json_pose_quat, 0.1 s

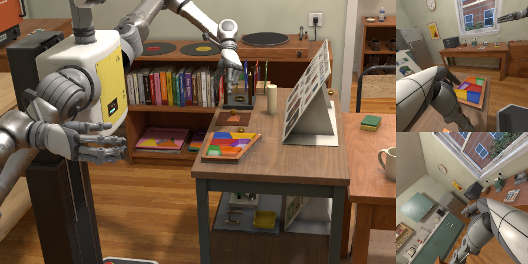R 297 -465 344, 83 55 -10, 55 -83 -3, 104, tips 9 -10 133, 25 112 135, 7 113 135, -11 113 131. L 411 307 168, -28 -35 -90, -64 77 -10, 70, tips 9 8 134, 16 -109 135, 7 -47 80, -11 -43 71. Base. Camera 716 -1454 827, -20 88 -42, 98 20 -5
{"right": {"position": [0.297, -0.465, 0.344], "rotation": [0.202, -0.714, -0.205, -0.639], "gripper": 0.104, "thumb": [0.009, -0.010, 0.133], "index": [0.025, 0.112, 0.135], "middle": [0.007, 0.113, 0.135], "ring": [-0.011, 0.113, 0.131]}, "left": {"position": [0.411, 0.307, 0.168], "rotation": [0.193, 0.320, -0.920, 0.121], "gripper": 0.070, "thumb": [0.009, 0.008, 0.134], "index": [0.016, -0.109, 0.135], "middle": [0.007, -0.047, 0.080], "ring": [-0.011, -0.043, 0.071]}, "base": [0.000, 0.000, 0.000]}

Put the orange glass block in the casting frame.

{"right": {"rotation": [0.202, -0.714, -0.204, -0.639]}, "left": {"position": [0.410, 0.312, 0.170], "rotation": [0.192, 0.327, -0.917, 0.120], "index": [0.016, -0.110, 0.136]}}
